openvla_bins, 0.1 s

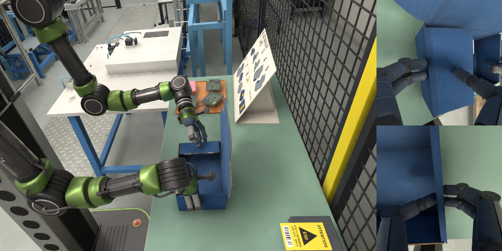R 32 242 866, 30 73 61, -1 64 -77, 3, tips 0 -8 127, 12 12 130, -12 12 131. L 51 72 1009, 42 90 14, -23 25 -94, 43, tips 0 33 129, 12 -27 130, -12 -27 131. Base. Camera 788, -10 -76 -64

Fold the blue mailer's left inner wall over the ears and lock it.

128 128 128 128 128 128 0 128 128 128 128 128 128 128 128 128 127 130 132 140 121 129 72 128 127 128 128 128 128 128 128 128 128 128 128
